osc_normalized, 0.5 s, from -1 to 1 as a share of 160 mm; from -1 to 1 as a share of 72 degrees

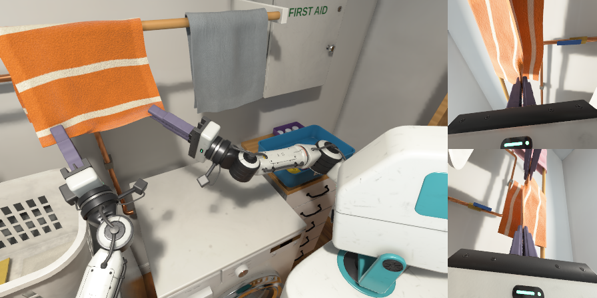R 553 228 523, 75 55 37, -46 3 89, 3. L 569 435 520, 88 17 44, 45 -3 -89, 4. Base. Camera 15 352 808, 68 -41 -60, -51 -86 1

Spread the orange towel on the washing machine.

[-0.534, -0.594, -0.004, 0.018, 0.165, -0.018, 1.00, -0.538, -0.591, -0.047, 0.037, 0.162, -0.076, 1.00, 0.000, 0.000, 0.000]
